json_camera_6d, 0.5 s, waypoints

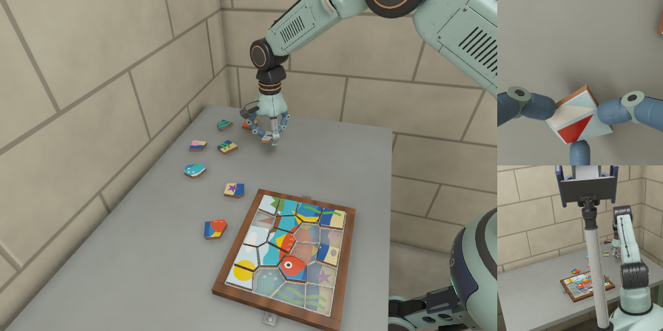R 64 -84 928, 5 78 63, -17 -61 77, 39, tips 0 -31 133, 21 12 132, -23 13 133. Base. Camera 580, -5 -77 -64
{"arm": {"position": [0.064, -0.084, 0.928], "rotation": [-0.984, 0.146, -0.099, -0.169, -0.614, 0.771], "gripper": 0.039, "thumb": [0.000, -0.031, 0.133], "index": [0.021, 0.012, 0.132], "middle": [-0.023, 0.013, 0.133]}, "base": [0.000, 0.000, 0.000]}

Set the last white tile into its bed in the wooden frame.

{"arm": {"position": [0.043, 0.040, 0.782], "rotation": [-0.985, 0.147, -0.088, -0.161, -0.622, 0.767], "gripper": 0.024, "thumb": [0.000, -0.027, 0.132], "index": [0.016, 0.009, 0.129], "middle": [-0.017, 0.008, 0.129]}, "base": [0.000, 0.000, 0.000]}
